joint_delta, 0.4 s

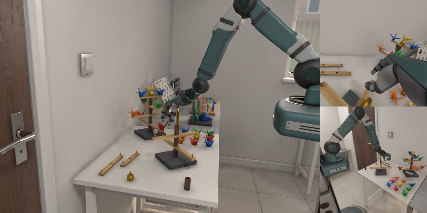R joints 1 40 120 -24 30, 612 19 173, 19 30 -93, 91 -42 5, 15, tips 15 26 124, 15 69 125, 7 43 74. Torso joints 715. Base. Camera 108 1005 506, 47 -85 -23, -87 -49 3

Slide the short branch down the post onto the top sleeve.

R415622280633379501t500500500i500500500m500500499 B500500500
